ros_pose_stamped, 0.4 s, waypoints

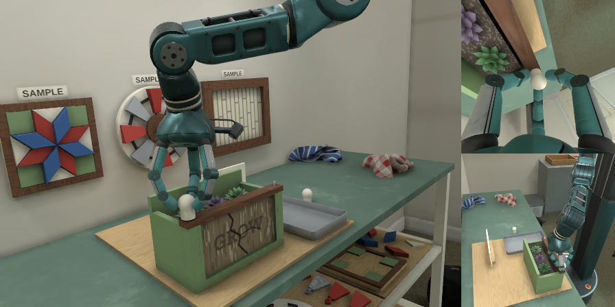R 415 423 174, -16 23 -96, -56 78 28, 31, tips 0 -25 153, 20 12 152, -20 12 152. Base. Camera -13 751 361, 68 -70 -21, -72 -69 -7
pose: {position: {x: 0.4155, y: 0.4234, z: 0.1741}, orientation: {x: 0.301, y: -0.943, z: -0.136, w: 0.041}}
gripper: {position: 0.0307}
thumb: {thumb_x: 0.0000, thumb_y: -0.0245, thumb_z: 0.1531}
index: {index_x: 0.0202, index_y: 0.0116, index_z: 0.1522}
middle: {middle_x: -0.0201, middle_y: 0.0116, middle_z: 0.1519}
base: {forward: 0.0000, left: 0.0000, turn_left: 0.000}

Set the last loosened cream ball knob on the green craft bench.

pose: {position: {x: 0.4147, y: 0.4242, z: 0.1744}, orientation: {x: -0.173, y: -0.975, z: -0.138, w: -0.027}}
gripper: {position: 0.0322}
thumb: {thumb_x: 0.0000, thumb_y: -0.0251, thumb_z: 0.1531}
index: {index_x: 0.0212, index_y: 0.0116, index_z: 0.1522}
middle: {middle_x: -0.0207, middle_y: 0.0116, middle_z: 0.1519}
base: {forward: -0.0002, left: 0.0000, turn_left: 0.000}
